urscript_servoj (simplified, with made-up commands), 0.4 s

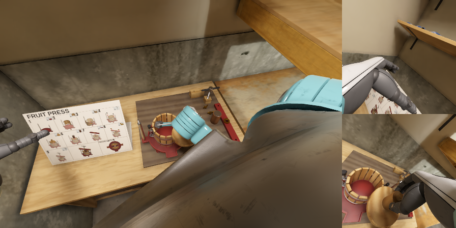R joints -19 10 -12 139 -31 -103 61, 272 -288 274, 0 0 -100, 55 -83 0, 32, tips 15 21 125, 21 68 125, 4 69 126. L joints -4 -3 -6 142 10 -64 68, 433 120 489, 55 -77 -32, -81 -59 1, 96, tips 15 12 123, 21 -106 124, 4 -106 125. Torso joints 555. Base. Head -39 55. Camera 71 -46 801, 44 -36 -82, -63 -77 0
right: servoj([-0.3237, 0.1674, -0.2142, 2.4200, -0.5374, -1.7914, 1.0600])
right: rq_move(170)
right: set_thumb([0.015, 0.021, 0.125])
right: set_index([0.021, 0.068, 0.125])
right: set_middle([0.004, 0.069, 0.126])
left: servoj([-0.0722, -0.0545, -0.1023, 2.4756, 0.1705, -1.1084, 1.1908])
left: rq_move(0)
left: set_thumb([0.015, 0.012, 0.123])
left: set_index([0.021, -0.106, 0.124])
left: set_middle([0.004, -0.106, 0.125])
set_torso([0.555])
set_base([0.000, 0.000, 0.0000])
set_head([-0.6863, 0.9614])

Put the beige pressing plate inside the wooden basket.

right: servoj([-0.0031, 0.0929, -0.2363, 2.1888, -0.5358, -1.8655, 0.9922])
right: rq_move(209)
right: set_thumb([0.016, 0.042, 0.120])
right: set_index([0.021, 0.057, 0.122])
right: set_middle([0.005, 0.060, 0.123])
left: servoj([-0.0730, -0.0536, -0.1015, 2.4771, 0.1726, -1.1085, 1.1908])
set_head([-0.6845, 0.9606])
